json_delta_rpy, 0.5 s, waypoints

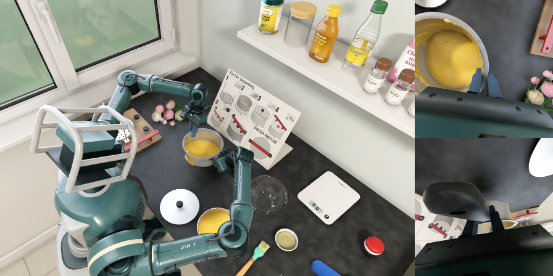R 485 79 116, -14 58 -80, -98 -21 2, 25. L 439 276 119, -22 -10 -97, -25 97 -4, 13. Base. Camera 149 -576 1091, 26 61 -75, 92 -39 1

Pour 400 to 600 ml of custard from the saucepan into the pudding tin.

{"right": {"position": {"x": -20.0, "y": 55.1, "z": -31.1}, "rotation": {"roll": 0.0, "pitch": 0.0, "yaw": -0.3}, "grip": 0.00}, "left": {"position": {"x": -16.7, "y": 56.2, "z": -31.9}, "rotation": {"roll": 1.1, "pitch": 0.1, "yaw": -1.2}, "grip": 0.00}, "base": {"forward": -0.2, "left": -0.1, "turn_left": 0.0}}
